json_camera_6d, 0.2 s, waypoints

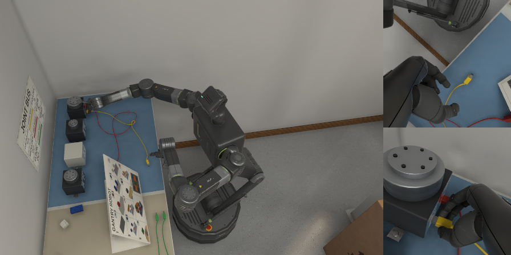R -672 -111 2090, -40 61 68, -22 -78 58, 11, tips 13 32 124, 24 59 125, 7 58 125, -10 43 56, -22 42 51. L -202 155 1760, -77 16 62, -64 -24 -73, 18, tips 15 -23 125, 15 -70 126, 7 -44 74, -10 -40 66, -21 -39 60. Base. Camera 1652, 3 -61 -79
{"right": {"position": [-0.672, -0.111, 2.090], "rotation": [-0.887, -0.083, -0.454, -0.223, -0.785, 0.578], "gripper": 0.011, "thumb": [0.013, 0.032, 0.124], "index": [0.024, 0.059, 0.125], "middle": [0.007, 0.058, 0.125], "ring": [-0.010, 0.043, 0.056], "little": [-0.022, 0.042, 0.051]}, "left": {"position": [-0.202, 0.155, 1.760], "rotation": [-0.031, 0.957, -0.287, -0.640, -0.239, -0.730], "gripper": 0.018, "thumb": [0.015, -0.023, 0.125], "index": [0.015, -0.070, 0.126], "middle": [0.007, -0.044, 0.074], "ring": [-0.010, -0.040, 0.066], "little": [-0.021, -0.039, 0.060]}, "base": [0.000, 0.000, 0.000]}

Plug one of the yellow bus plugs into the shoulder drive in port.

{"right": {"position": [-0.676, -0.110, 2.088], "rotation": [-0.886, -0.085, -0.455, -0.222, -0.784, 0.579], "gripper": 0.000, "thumb": [0.016, 0.046, 0.120], "index": [0.023, 0.055, 0.124], "middle": [0.006, 0.050, 0.122], "ring": [-0.010, 0.043, 0.056], "little": [-0.021, 0.042, 0.051]}, "left": {"position": [-0.203, 0.155, 1.760], "rotation": [-0.030, 0.957, -0.287, -0.641, -0.239, -0.730], "gripper": 0.018, "thumb": [0.015, -0.023, 0.125], "index": [0.016, -0.070, 0.126], "middle": [0.006, -0.044, 0.074], "ring": [-0.010, -0.040, 0.066], "little": [-0.021, -0.040, 0.059]}, "base": [0.000, 0.000, 0.000]}
